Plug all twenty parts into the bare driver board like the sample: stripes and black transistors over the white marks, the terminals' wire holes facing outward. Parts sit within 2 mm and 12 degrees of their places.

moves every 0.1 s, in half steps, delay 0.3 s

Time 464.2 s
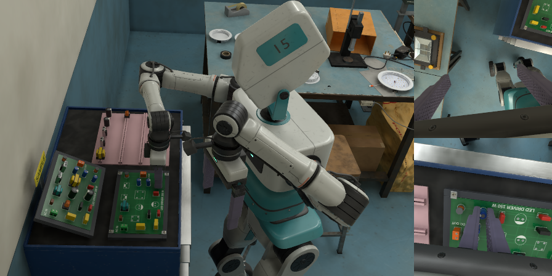C540 R481792535499600500502500400012e469733609 L524719451500600500460500592128e587686428

hold
R501504502500502500514
L500500500
hold
hold
hold
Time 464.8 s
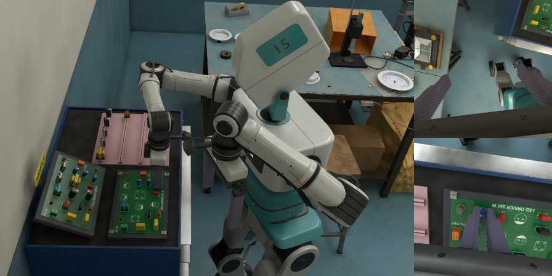C540 R481792535499600500501500400012e469733609 L524719451500600500460500592128e587686428

hold
R499498498
R499490498
R500478500
R501468502
R498466505
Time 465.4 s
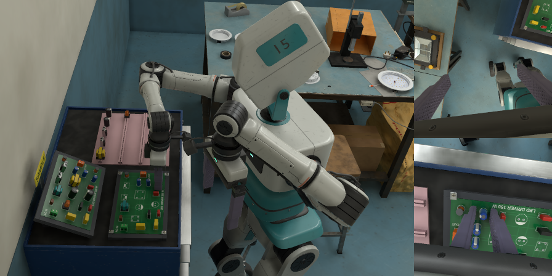C540 R481792535499600500501500400026e469734609 L524719451500600500460500592128e587686428

R493476518500508500500
R484486539500520500500
R473494570499534498500
R461498594499546498500
R455500610502552499500
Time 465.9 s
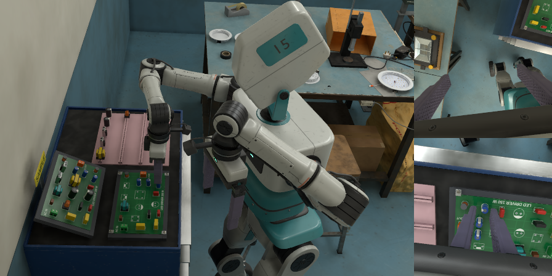C540 R480785537499600500498500400026e470730611 L524719450500600500460500592128e587686428

R454500617502556499500e552500604
R454502619500558500500
R453500620500558500500
R453500620502556499500
R452500618502556499500
